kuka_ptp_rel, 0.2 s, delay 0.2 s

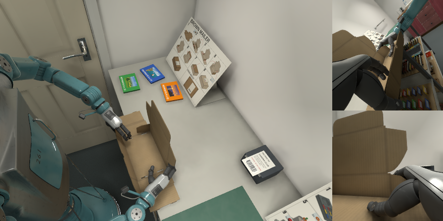R joints 4 8 -12 79 109 -25 -58, 493 -86 877, 37 79 -50, 87 -11 47, 62, tips 32 15 124, 21 94 125, 4 89 125. L joints 17 51 -49 116 53 -30 -17, 375 126 895, 20 -22 -96, -48 83 -29, 62, tips 15 -8 124, 21 -86 125, 4 -86 126. Torso joints 398. Base. Camera 355 -442 1781, 24 56 -79, 93 -37 2

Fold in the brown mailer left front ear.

R: GRIP(71.0)
L: PTP_REL {A1 5.83, A2 -4.88, A3 -0.91, A4 -8.46, A5 12.77, A6 -9.78, A7 -14.98}
L: GRIP(61.9)
